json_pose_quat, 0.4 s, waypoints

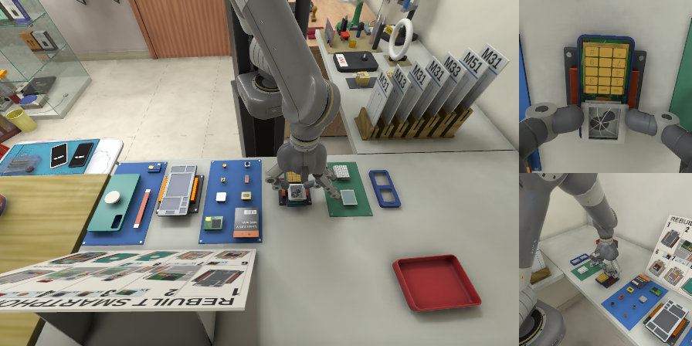R 472 -85 46, 0 0 -100, 33 95 0, 38, tips 0 -33 159, 30 106 172, 0 29 160, -30 106 172. Base. Camera 777 -278 586, -57 17 -80, 33 94 -4
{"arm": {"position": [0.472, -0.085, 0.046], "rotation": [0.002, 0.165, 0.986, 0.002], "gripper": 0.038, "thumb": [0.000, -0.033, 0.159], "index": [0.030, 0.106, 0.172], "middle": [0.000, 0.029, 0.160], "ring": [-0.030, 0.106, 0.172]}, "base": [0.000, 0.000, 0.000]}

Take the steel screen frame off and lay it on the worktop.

{"arm": {"position": [0.472, -0.085, 0.054], "gripper": 0.024, "thumb": [0.000, -0.018, 0.152], "index": [0.030, 0.109, 0.169], "middle": [0.000, 0.010, 0.151], "ring": [-0.030, 0.109, 0.169]}, "base": [0.000, 0.000, -0.001]}
